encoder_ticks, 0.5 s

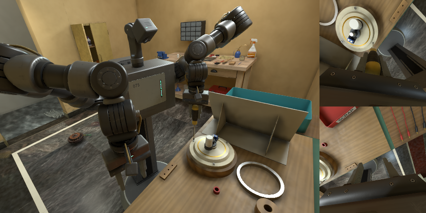R joints 133 34 -122 110 -72 30 -19, 490 -271 248, 0 0 -100, 0 -100 0, 56. L joints 134 18 -105 136 -59 28 -24, 350 118 235, 0 0 -100, -80 -60 -1, 29. Torso joints 689. Base. Camera 787 -345 634, -75 46 -48, 56 83 -7
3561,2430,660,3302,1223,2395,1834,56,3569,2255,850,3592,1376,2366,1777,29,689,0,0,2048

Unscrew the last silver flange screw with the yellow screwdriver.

3560,2430,660,3302,1224,2394,1834,56,3553,2257,867,3584,1356,2370,956,0,690,0,0,2048
